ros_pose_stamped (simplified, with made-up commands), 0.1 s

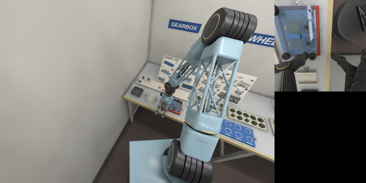R 541 -84 52, 0 0 -100, -83 55 0, 73, tips 0 -50 176, 30 124 157, 0 47 178, -30 125 157. Base. Camera 17 199 931, 63 -3 -78, -5 -100 0
pose: {position: {x: 0.5408, y: -0.0838, z: 0.0521}, orientation: {x: 0.472, y: -0.881, z: -0.001, w: 0.002}}
gripper: {position: 0.0733}
thumb: {thumb_x: 0.0000, thumb_y: -0.0495, thumb_z: 0.1757}
index: {index_x: 0.0303, index_y: 0.1243, index_z: 0.1571}
middle: {middle_x: 0.0000, middle_y: 0.0471, middle_z: 0.1781}
ring: {ring_x: -0.0303, ring_y: 0.1249, ring_z: 0.1566}
base: {forward: 0.0000, left: 0.0000, turn_left: 0.000}

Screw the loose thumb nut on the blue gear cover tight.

pose: {position: {x: 0.5169, y: -0.0846, z: 0.0520}, orientation: {x: 0.472, y: -0.882, z: -0.001, w: 0.002}}
gripper: {position: 0.0732}
thumb: {thumb_x: 0.0000, thumb_y: -0.0492, thumb_z: 0.1759}
index: {index_x: 0.0303, index_y: 0.1241, index_z: 0.1571}
middle: {middle_x: 0.0000, middle_y: 0.0471, middle_z: 0.1776}
ring: {ring_x: -0.0303, ring_y: 0.1250, ring_z: 0.1565}
